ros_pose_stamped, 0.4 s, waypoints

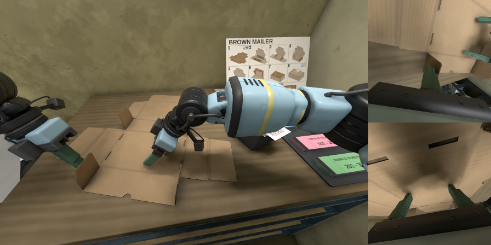R 507 91 18, 9 57 -82, -99 16 0, 90. L 428 256 63, -5 -33 -94, -15 -93 34, 0. Base. Head -1 40. Camera 234 -2 353, 77 -1 -64, -2 -100 0
right_pose: {position: {x: 0.5074, y: 0.0914, z: 0.0181}, orientation: {x: -0.619, y: 0.725, z: 0.195, w: 0.229}}
right_gripper: {position: 0.0903}
left_pose: {position: {x: 0.4275, y: 0.2560, z: 0.0631}, orientation: {x: 0.982, y: -0.078, z: -0.010, w: 0.170}}
left_gripper: {position: 0.0000}
base: {forward: 0.0000, left: 0.0000, turn_left: 0.000}
head: {pan: -0.017, tilt: 0.695}

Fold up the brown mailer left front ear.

right_pose: {position: {x: 0.5076, y: 0.0913, z: 0.0023}, orientation: {x: -0.621, y: 0.729, z: 0.191, w: 0.217}}
right_gripper: {position: 0.0904}
left_pose: {position: {x: 0.4226, y: 0.2110, z: 0.0290}, orientation: {x: 0.982, y: -0.078, z: -0.011, w: 0.172}}
left_gripper: {position: 0.0001}
base: {forward: 0.0000, left: 0.0001, turn_left: 0.000}
head: {pan: -0.018, tilt: 0.693}
